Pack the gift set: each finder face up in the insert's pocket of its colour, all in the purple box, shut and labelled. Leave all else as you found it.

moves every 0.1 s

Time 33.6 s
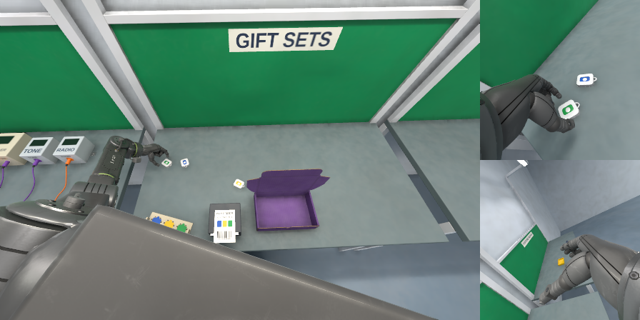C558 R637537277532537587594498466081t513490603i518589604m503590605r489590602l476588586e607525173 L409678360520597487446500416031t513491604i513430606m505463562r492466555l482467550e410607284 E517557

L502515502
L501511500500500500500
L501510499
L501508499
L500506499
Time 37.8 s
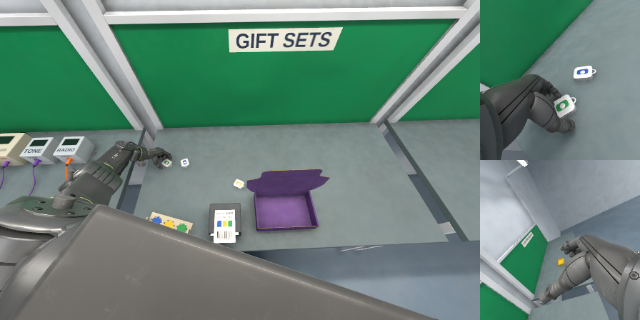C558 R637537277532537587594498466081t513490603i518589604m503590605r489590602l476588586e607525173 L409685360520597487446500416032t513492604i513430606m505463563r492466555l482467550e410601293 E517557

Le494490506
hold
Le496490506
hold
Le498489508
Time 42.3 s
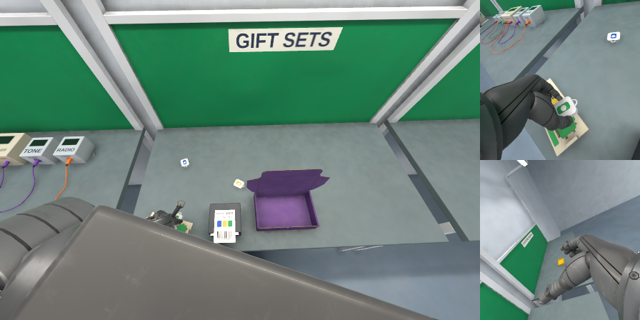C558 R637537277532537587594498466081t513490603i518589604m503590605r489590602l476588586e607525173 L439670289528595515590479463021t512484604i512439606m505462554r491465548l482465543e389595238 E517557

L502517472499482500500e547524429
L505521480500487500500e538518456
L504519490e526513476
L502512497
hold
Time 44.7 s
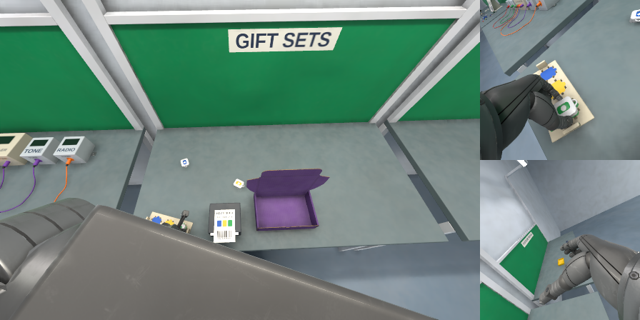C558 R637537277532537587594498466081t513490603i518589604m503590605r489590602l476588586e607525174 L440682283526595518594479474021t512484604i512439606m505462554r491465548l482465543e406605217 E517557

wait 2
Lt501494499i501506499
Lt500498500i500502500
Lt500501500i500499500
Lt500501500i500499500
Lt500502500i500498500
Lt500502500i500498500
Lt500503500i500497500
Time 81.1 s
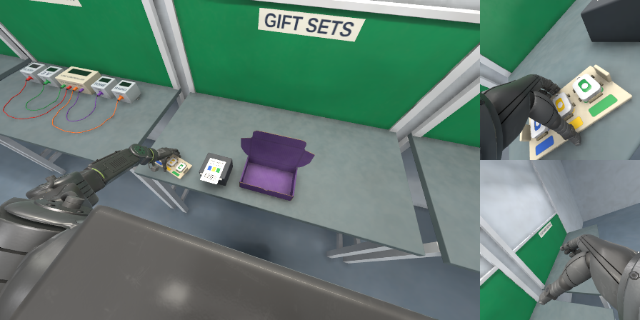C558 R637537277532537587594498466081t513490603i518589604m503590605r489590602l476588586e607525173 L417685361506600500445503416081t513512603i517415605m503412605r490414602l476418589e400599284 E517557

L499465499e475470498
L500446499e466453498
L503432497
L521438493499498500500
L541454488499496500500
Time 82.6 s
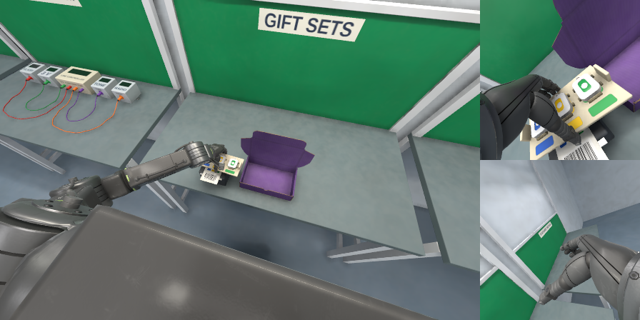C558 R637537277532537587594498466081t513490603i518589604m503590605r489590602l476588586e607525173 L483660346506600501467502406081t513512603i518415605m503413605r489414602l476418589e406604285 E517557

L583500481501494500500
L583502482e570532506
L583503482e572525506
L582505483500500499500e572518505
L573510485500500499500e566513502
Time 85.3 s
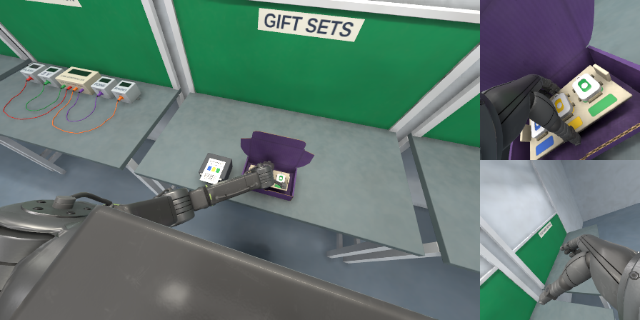C558 R636537277532537587594498466081t513490603i518589604m503590605r489590602l476588586e607525173 L532681338506600501471503404081t513512603i517415605m503413605r490415602l476418589e454621284 E517557

L499518499
L499512499
L499508499t500488503i500513502
L499504500
hold
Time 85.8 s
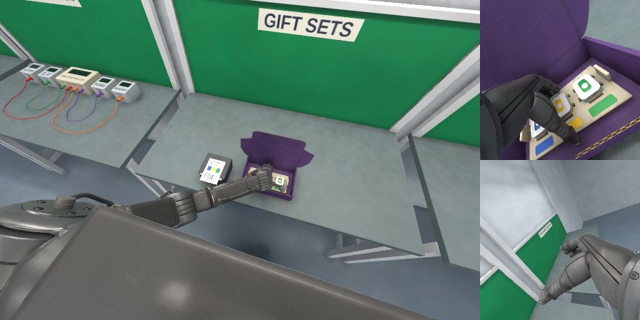C558 R636537277532537587594498466081t513490603i518589604m503590605r489590602l476588586e607525173 L532685338506600501471503404081t513512603i518416605m503413605r490415602l476418589e456621283 E517557

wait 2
Lt500491503i499509502
Lt500497501i500503501r500501500
Lt500500499i500499500m500499500r500499500
Lt500501499i500499500m500498500r500498500l500499499
Lt500502499i500498500m500497500r500497500l500498499
Lt500503499i500498500m500497500r500497500l500497499
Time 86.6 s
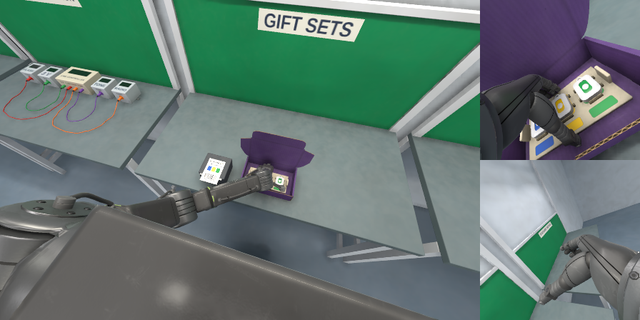C558 R636537277532537587594498466081t513490603i518589604m503590605r489590602l476588586e607525173 L532685338506600501471503404081t513514602i518413605m503411605r490413602l476417588e456621283 E517557

Lt500503498i500496498m500495498r500495499l500495497
Lt500501499i500494497r500494498
Lt500499500l501496498
Ll500495497
hold
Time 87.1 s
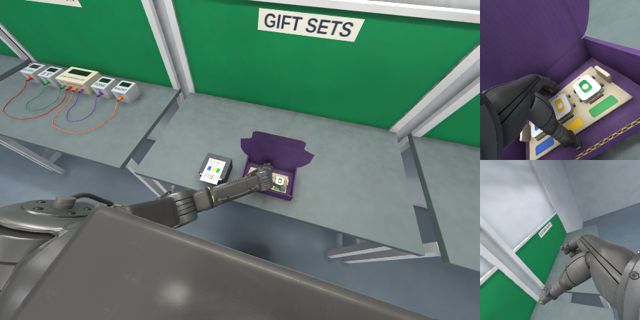C558 R636537277532537587594498466081t513490603i518589604m503590605r489590602l476588586e607525173 L532685338506600501471503404081t513516600i518407602m503407603r490406600l477412586e456621283 E517557

Ll500497498
hold
hold
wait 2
L499499499
L499494499
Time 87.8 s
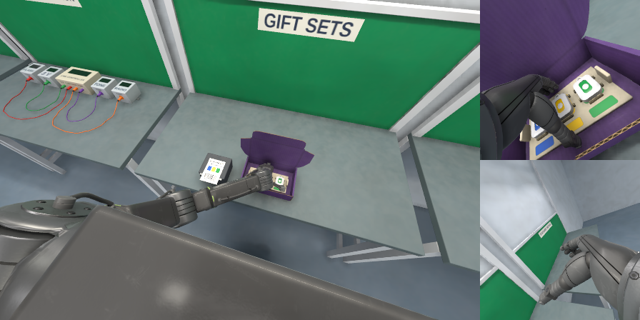C558 R636537277532537587594498466081t513490603i518589604m503590605r489590602l476588586e607525173 L532685338506600501471503404081t513515601i518407602m503406603r490406600l477408583e456621283 E517557

L499487499
L498477499e491498506
L497466498
L492451495500500499500
L484439494500500497500
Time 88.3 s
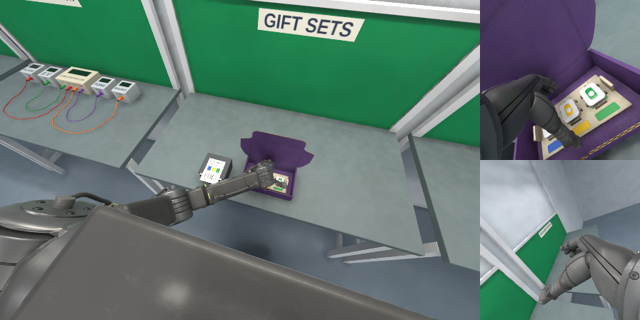C558 R636537277532537587594498466081t513490603i518589604m503590605r489590602l476588586e607525173 L531675338506600501471503404081t513515601i518407602m503406603r490406600l477408583e452620285 E517557

L469435495500500494500
L455437499501500491500e442492503
L446440502501501489500e434486502
L443443504501501488500e432481501
L450451503501501489500e442480499
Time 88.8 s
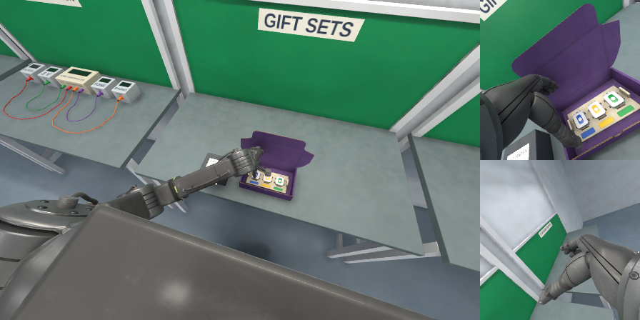C558 R636537277532537587594498466081t513490603i518589604m503590605r489590602l476588586e607525173 L516650338518598503471508404081t513515601i518407602m503406603r490406600l477408583e430617286 E517557

L461462502501501491500
L476476501
hold
L495495500
hold
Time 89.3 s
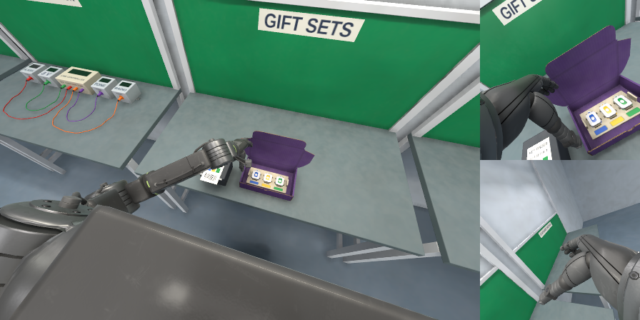C558 R637537277532537587594498466081t513490603i518589604m503590605r489590602l476588586e607525173 L506640339526597503471511405081t513515601i518407602m503406603r490406600l477408583e419612286 E517557

hold
hold
hold
Lt500499501i500501501
Lt500498502i500503502m500502501r500501501
Lt500496502i500504502m500503502r500503501l500502501
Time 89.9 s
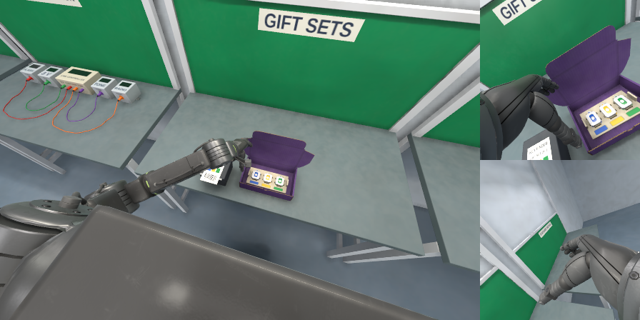C558 R637537277532537587594498466081t513490603i518589604m503590605r489590602l476588586e607525173 L506640339526597503471511405081t513514602i518408603m503407604r490406601l477409583e418612285 E517557

Lm500504502r500504502l500503502
hold
Ll500502501
hold
hold
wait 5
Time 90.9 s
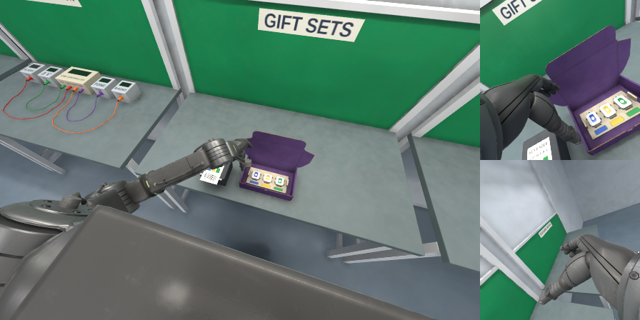C558 R636537277532537587594498466081t513490603i518589604m503590605r489590602l476588586e607525173 L506640339526597503471511405081t513511603i518411604m503411605r490410602l477412585e418612285 E517557

hold
hold
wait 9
R491508507497494501500t500502501i500498501m500497500r500497500l500498501 L499495502t500492501i500506501m500503500r500503500l500502501
R482518517493487502500t500508501i500492501m500492500r500492500l500494503 L498490505499500500500t500487501i500512501m500508500r500509500l500506503
R471532531488478503500t500511501i500488501m500488500r500488500l500492504 L497483510t500484501i500515501m500512500r500511500l500508505
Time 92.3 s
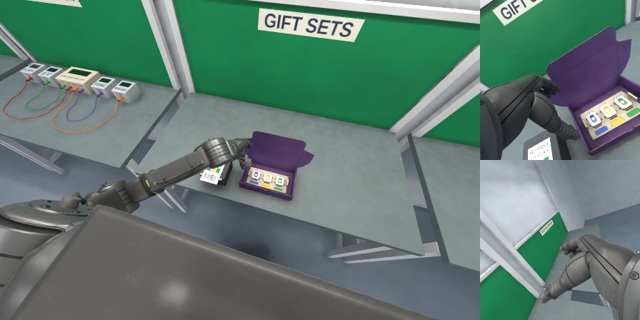C558 R635540279527540588596498471081t513493604i518586605m503586605r490586602l476585587e608526174 L506639339526597503471511405075t513504604i517417605m503414605r490414602l477415587e419612286 E517557

R463542540484472502500t500512500i500488500m500488500r500488500 L497478513498500500500t500486500i500512500m500512500r500511500l500511505
R458550546482468501500t500512500i500489500m500488500r500488500l501494503 L497475516498500499500t500487500i500512500m500512500r500511500l500513503
R456553548481466500500t500512500i500489500m500488500r500488500l501491502 L497475518498500499500t500488500i500512500m500512500r500511500l500516502
R455555548481466499500t500514500i500488500m500488500r500488500l500490502 L496476520498500500500t500494500i500507500m500512500r500511500
R455556548482466498500t500504500i500499500m500499500r500495500l500491500 L495477522497500500500t500496500i500505500m500505500r500510500l500505500
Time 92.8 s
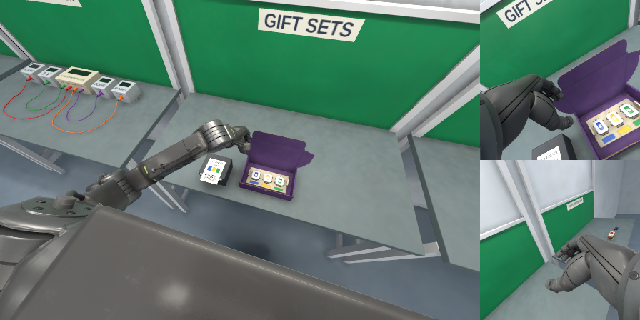C558 R620557295495559581600498508046t513510605i518568606m503569605r490568602l477573592e619533187 L505631345526596500471508405039t513485604i517436605m503432605r490430602l477433592e420608292 E517557

R455557547482467496500t501516497i500494499m500497499r500496500l499493499 L495480524497500500500t500497500i500503500m500505500r500505500l500502500
R456558547483467494500t500501500i500496500m500495500r500497500l499503498 L495483526497500500500t500498500m500501500r500504500
R456559547484467492500t500502500m500495500l500500499 L495487527497500500500t500493499i500505499m500503499
R455560547485468491500t500500501m500499500r500498500l500497500 L495492528497500500500t500499500i500501500m500501500
R454561547486468490500t501517496i500492498m500497499 L494499528497500499500t500496499i500503499m500502499
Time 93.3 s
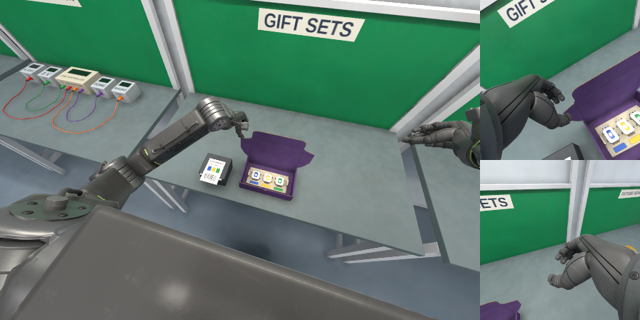C558 R600584316466579551583499556030t513519604i518561606m503562605r490562602l477566592e626564212 L503624356526596496471503404027t513479604i517441605m504438605r490439602l476437592e422604299 E517557

R454562546487469489500t500499500i500499500m500499500l500497500 L494504528497500499500t500503500i500498500m500501500
R454562546489469487500i500502500 L495510523
R455563545490470486500i500504501 L498514516498500500500t500503501
R456564544491470485500 L501516508
R457564542492471485500e470526554 L503516502
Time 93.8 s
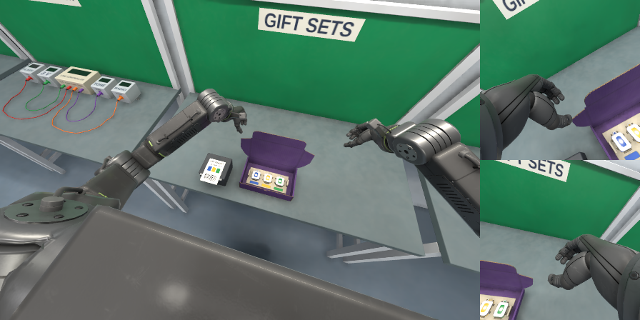C558 R582610334465591521552500586030t513518604i518561605m503561605r490561602l477563592e618585236 L502628365526596492471500404030t513482604i517440605m504439605r490439602l476437592e425603301 E517557

R462562535494476488500 L503516499
R469557527497482490500 L503515497
R479546516499490494500 L503513497
R487534507 L503510497
R494520502 L502506498
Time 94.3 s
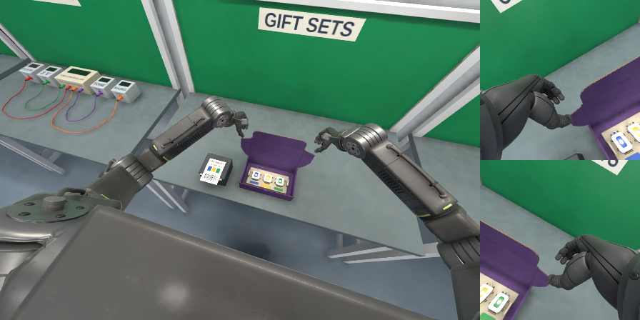C558 R571631344473596508529500596030t513518604i518561606m503561605r490561602l477563592e608593249 L504633364526596492471500404030t513482605i517440605m504439605r490439602l476437592e426605299 E517557

hold
hold
R500500499500500500500
hold
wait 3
R499498498 L501499498
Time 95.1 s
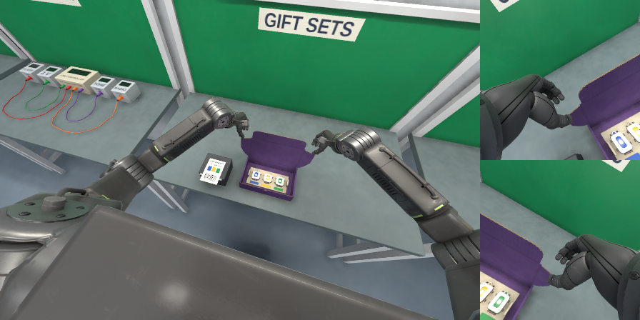C558 R570635344473596508529500596030t513518604i518561606m503561605r490561602l477563592e607594249 L504634364526596492471500404030t513482605i517440605m504439605r490439602l476437592e427605299 E517557

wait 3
R500499499
hold
hold
R499503499t500502500i500498500m500498500r500496500l500496500 L501503498t500496500i500504501m500504501r500504500l500504500
R497508499t501510499i500494499 L502508498t500495499i500501500m500501500
R495515499t500502500i500497500r500498500l500498500 L504515497t500498500i500501500m500501500r500502500l500502500
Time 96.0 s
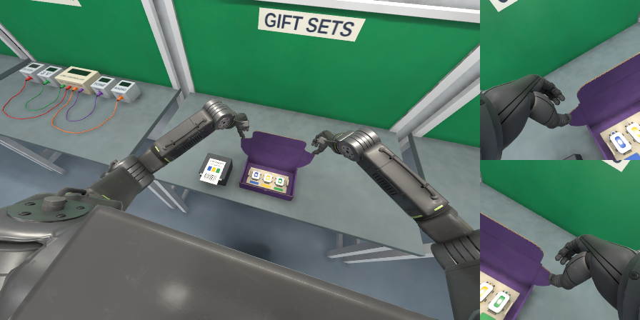C558 R570635344473596508529500596028t513519604i518560606m503560605r490559602l477561592e607594249 L505635364526596492471500404027t513480605i517441606m504441606r490441602l476439592e427606299 E517557

R494519500t500506499i500496499m500498500r500499500l500499500 L505519497t500498500i500502500m500501500r500501500l501501500
R493522501t501517494i500490497m500494498 L506522497t500494499i500505500m500503500
R493523501t500501500i500499500m500499500 L506522497t500499500i500501500m500501500l500501500
R494520501t501508498i500496499m500497499 L505520497m500501500
R495516500t499489503i500506502m500501501 L504515498i500499500e504502499
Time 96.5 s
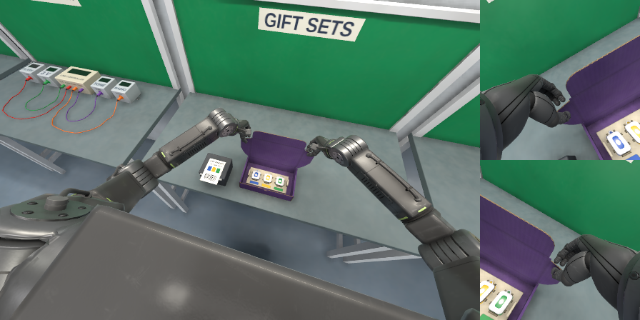C558 R567644345473596508529500596011t513530602i518552604m503556604r490557602l477559592e604598250 L507644363526596492471500404021t513476604i517443605m504443605r490443602l477441592e430608297 E517557

R497509499 L502509498
Lt500501500
hold
hold
Rt500503500i500496500m500498500r500497500l500497500 Lt500497500i500503500m500503500r500503500l500503500
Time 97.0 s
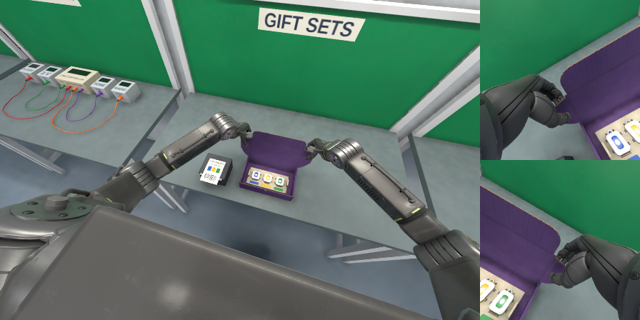C558 R567646345473596508529500596022t513522604i518556606m503556605r490557602l477559592e603599250 L508646363526596492471500404022t512478604i517444605m504443605r490443602l476441592e430609297 E517557

Rt500505500i500494500m500495500r500495500l500495500 Lt500495500i500505500m500505500r500506500l500505500
Ri500494500r500495500l500495500 Li500505500m500505500l500506500
Rt500504500i500494500m500495500r500495500l500495500 Lt500496500i500505500m500505500r500506500l501506500
Rt500503500i500494500m500495500r500495500l500495500 Lt500496500i500505500m500505500r500506500l501506500
Rt500503500i500494499m500495500r500495500l500495500 Lt500496500i500505500m500505500r500506500l500506500
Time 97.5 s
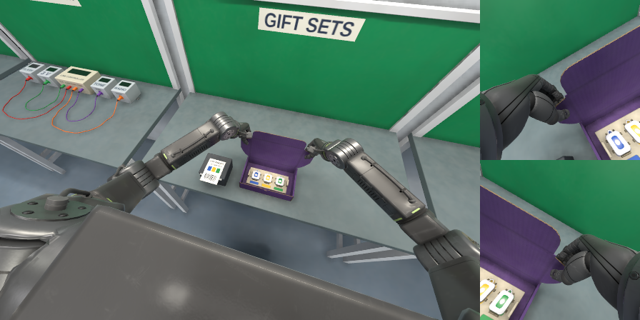C558 R567646345473596508529500596008t513528604i518548606m503550605r490550602l477552592e603599250 L508646363526596492471500404009t513472604i517451605m504450606r490451603l477449592e430609297 E517557

Rt500504500i500493499m500495500r500494500l500494500 Lt500496500i500505500m500506500r500506500l500506500
Rt500504500m500495500r500494500l500494500 Lt500496500i500506500m500506500r500505499l500505500
Rt500504500i500497500m500495500 Lt500496500
Rt500501500i500499500m500500499r500496500l500496500 Lt500498499i500502499m500501499r500504500l500504500
Rt500505498i499497498m500500499r500495500l500496500 Lt500494497i500503498m500501498r500504500l500504500
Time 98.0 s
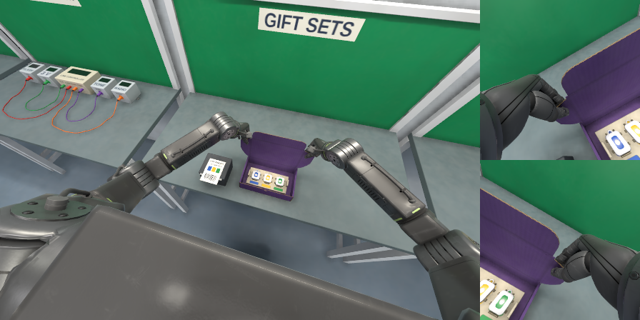C558 R567646345473596508529500596000t513531605i518543606m503544605r489543603l476543592e603599250 L508646363526596492471500404000t513469605i517457606m504457605r490458603l476457592e430608297 E517557

Li500502499m500501499r500501499
Rt501507498i500496499m500498500r500498499l501497500 Lt501491498i500502499m500502500r500502499
Rr500498499 Lm500502500
R500499499500501500500m500499500 L500499499500499500500t501492498r500501500
R499500498499506500500t500507498 L500499498499495500500
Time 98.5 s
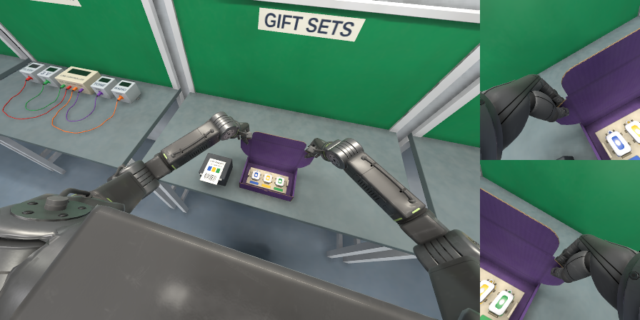C558 R567646345473596508529500596000t513531605i518542606m503543605r489541603l477540592e603599250 L508646363526596492472500404000t513469605i518458605m504458605r489458603l477460592e430609297 E517557

R499500498498512501500 L500500498498489500500
R498500496496519502500t500507498 L499500496496481500500
R498500496494525503500r501497499e488508507 L499500495494474500500
R497500495493529504500e485508509 L500499494492470500500
R497500496493531505500 L500499494491469500500
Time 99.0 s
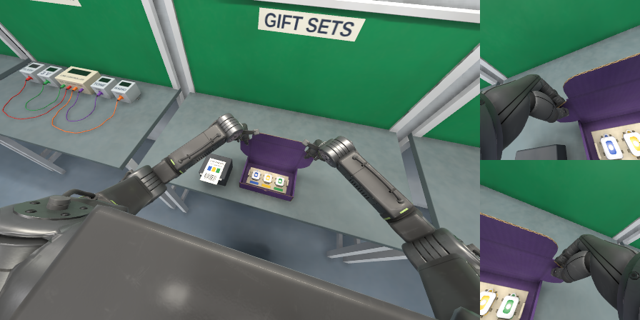C558 R566646344473596509552507585000t512531605i518541605m503543605r489541604l477540592e600602251 L508646362528596493497494400000t512469605i518459605m503458605r489457603l477460592e434612295 E517557

R496500496493531506500 L501499495491469499500i500499500r501503499e523505500
R496500496493530507500e484505513 L504499495491471498500e506484521
R495500496494529507500e492496516 L504499494491471497500e490458544
R493499496494529508500e506476524 L502499494490470496500e484441555
R492500496495530509500e513462529 L498501493490469495500t503492498i500502499m500503499e490439551
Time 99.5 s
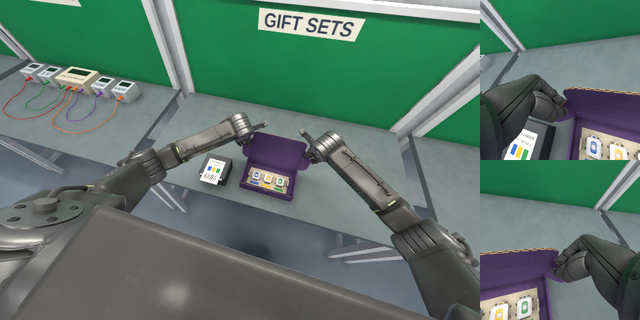C558 R565646343468594514583521552000t511532604i518544606m503543605r489541603l477540592e596602256 L509646360535594494540480411000t512468604i517456606m503457605r490459603l477460592e436603304 E517557

R493500495496531510500e515457530 L498501493490469494500e498448539
R494501493497531512500t503505498i499494498r501497498e511464523 L499501491490470492500e502461527
R494501492498529515500e507478513 L500501490490471489500e501477515
R493502489502527517500e505494499 L500503487493473485500e495494502
R491504487507525517500e506507487 L500504484497475481500e488506492
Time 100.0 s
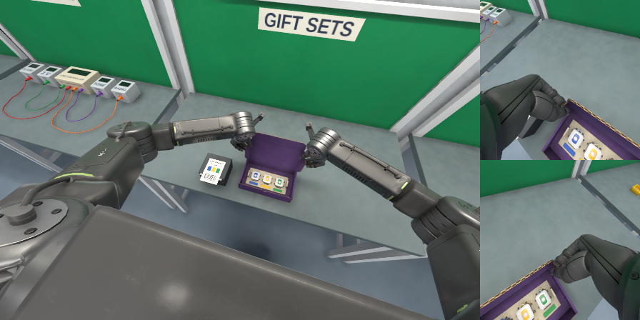C558 R563646341461588525592536518000t513531604i518544606m503544605r489541603l477540592e601589263 L508646358547588500566465434000t513469605i518456606m503457606r490459603l477460592e434589314 E517557

R489506483513522516500 L500506479502478479500
R487508480518520515500 L499509476507480478500
R487512477523515509500t500507498r500499499 L498513473514485480500
R487516475527509503500 L497516471521491482500t500490497m501505497r499500500
R487520474530505496500e494536456 L496520470526495486500i500503499r500501499e481536460
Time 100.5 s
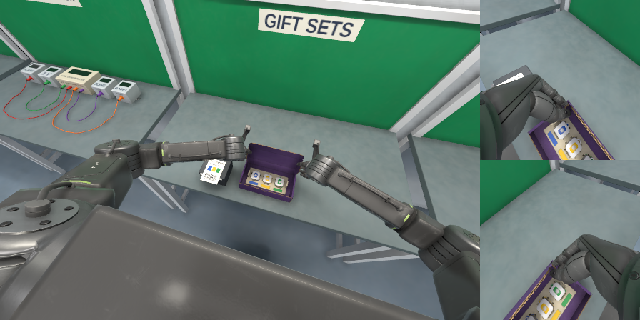C558 R560649334460569560589546506004t513528605i518544606m503545605r489541602l477540592e604597252 L507650350566569528570455445004t514472606i518456606m503455606r489459602l477460592e425596308 E517557

R487523474530502492500e485542451 L496522471529498490500e486542452
R488525475529501488500e476545450 L496524473531499494500e493545446
R489526476527500484500e469543452 L496525475532500498500e500545441
R491526478525500480500e461542453 L496525477532500503500e507544435
R492526480523501478500e450541451 L496525478531500507500e515543428
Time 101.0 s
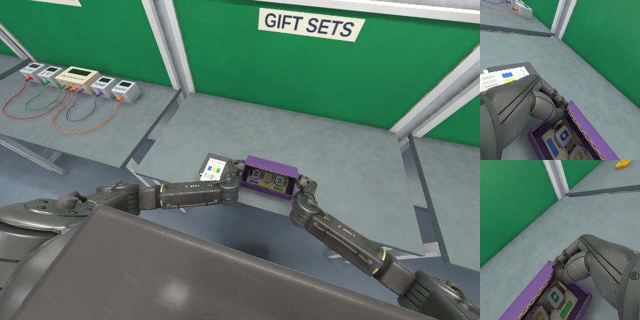C558 R558657325472550582595525518003t512529605i518544606m503545605r489541602l477540592e596613232 L505657342569550553570475433003t513470605i518455606m504455606r490459602l477460592e421613286 E517557

R494524483518501479500e446537454 L496522481527499508500e521537430
R496521486513502482500e446530460 L497519485521498508500i499505499e523530435
R497515490508501487500e459519472 L498514490514499506500e519519453
hold
hold
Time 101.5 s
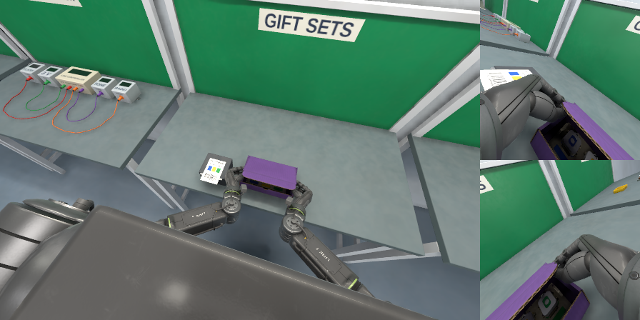C558 R557664321484539590598499518001t513531604i518544606m503543605r489540602l477540592e578624219 L503664338564539566572501430000t512469605i518455606m504457605r490460602l477460592e429624264 E517557

hold
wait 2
R499500498t500504499i499496499
Rt500501500i500499500e495502495
R499499497t500499500i500501500m500501500r500501500l500501500 Lt502493498r500499500
R499498496t500498500i500502500m500502500r500502500l500502500e492503491 Lm500503499
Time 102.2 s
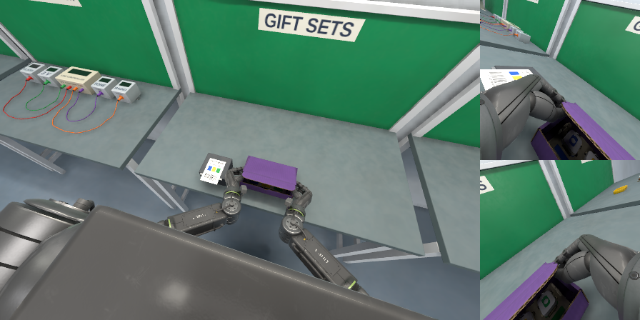C558 R557664321484539591598498518002t513530605i518545606m503544605r489540602l477540592e576625217 L503664338563539567572502430000t512469605i518455606m504457605r490460602l477460592e429624263 E517557

R498497495t500498500i500503500m500503500r500503500l500503500
R498497492t500497500i500504501m500503500r500503500l500503500
R498492483t500493500i500511499m500509500r500507500l499512501
R502487473499498500500t500488500i500519498m500512500r500516501l499518500 Lt501494498
R521484467493490500500t500484500i500519497m500514500r500519500l500521500e531482461
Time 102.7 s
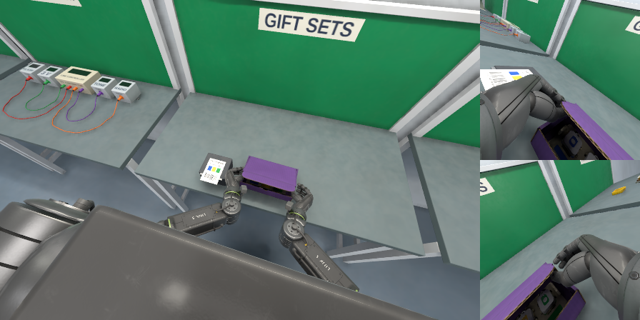C558 R556662317484540590598498518014t513524605i518551607m503550605r489546602l476548593e576624211 L503664338564539567572502430000t513469605i518455606m504457605r490459602l477460592e429624263 E517557

R539482468487481500500t500482500i500518499m500515501r500519500l500517500e551468457
R545478481483474501500t500482500i500515500m500516501r500520500l499518498e569456473
R538475495481470501500t500482500i500514501m500519501r501517501l500517496
R526473508480469501500t500484499i500516500m500521500r500520500l501516495 L500500499
R519473516479469501500t500490498i500512499m500517499l501512495
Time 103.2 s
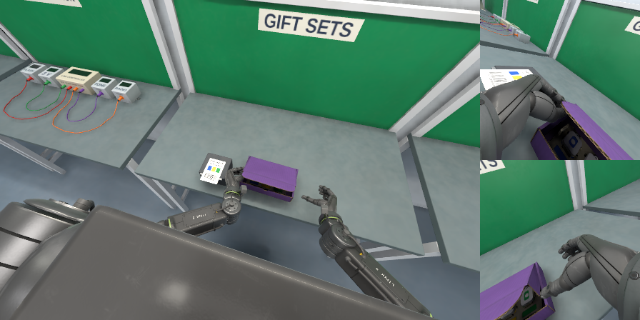C558 R569654309456558569587507549074t513494605i518582606m503580606r490580603l476581589e601608204 L503664338563539567572502430000t513469605i518455606m504457605r490459602l477460592e429624263 E517557

R514474519478469500500r500509499
R513475522478469500500i500502499r500505499
R507480527478469501500
R500486535479470501500r500501500
R487495548479470501500
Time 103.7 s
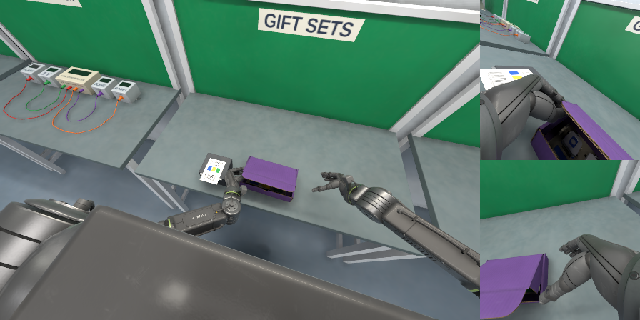C558 R572647317435572525559528576081t513490603i518586605m503590605r489590602l477588586e619587224 L503664338563539567572502430000t513469605i518456606m504457605r490459602l477460592e429624263 E517557

R475502558479469501500
R465508565479468501500
R458511566480469501500
R451516559483474501500
R445523547487480500500
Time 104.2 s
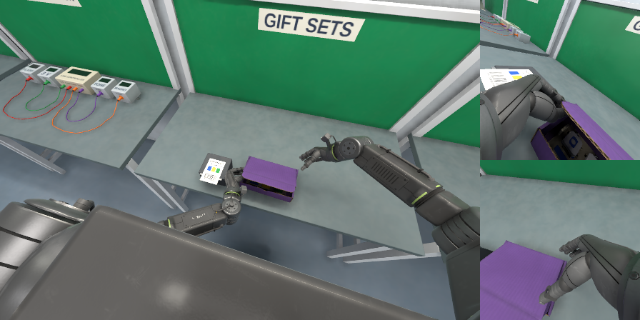C558 R560651340433570476525552582081t513490603i518586605m503590605r489590602l477588586e604588261 L503664337563539567572502430000t513469605i518456606m504458605r490459602l477460592e428624262 E517557

R445530530492488500500
R450533515
R465532503 L499499499500500500500
R480527496
R492521493501500499500
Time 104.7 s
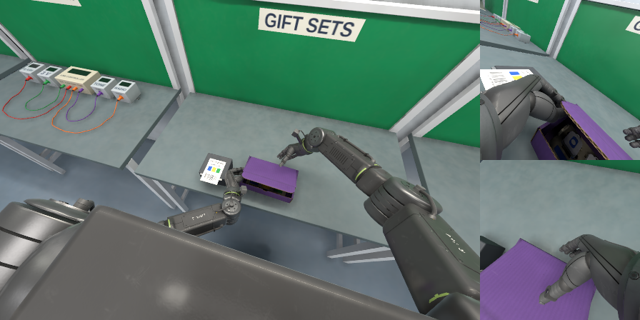C558 R543662348436568464516558580081t513490603i518586605m503590605r489590602l477588586e582593275 L503664337563539567572502430000t513469605i518456606m504458605r490459602l477460592e429624262 E517557

R497515493
R498509495
R499504497
hold
hold
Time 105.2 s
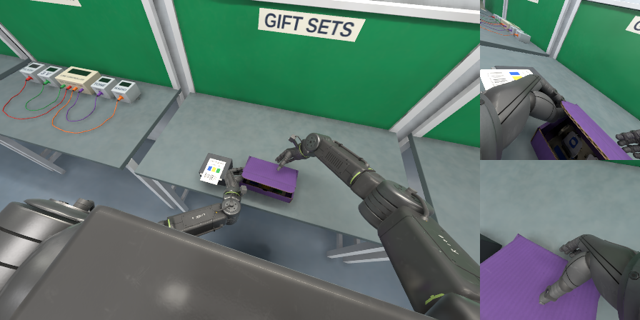C558 R542667346437568464516557581081t513490603i518586605m503590605r489590602l477588586e581595275 L503664337563539567572502430000t513469605i518456606m504458605r490459602l477460592e429624262 E517557

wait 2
R500499497500501500500 L500499498t500495499i500503499m500502499
R500500495501502500500 Lt500498500i500501500m500501500
R500501492502503499500 L500498497t500501500i500499500m500499500
R500501491503503499500 L499498496m500499500r500499500l500499500e501502493
R500500491503503499500 L499497495t500502500i500498500m500498500r500497500l500497500e501502489
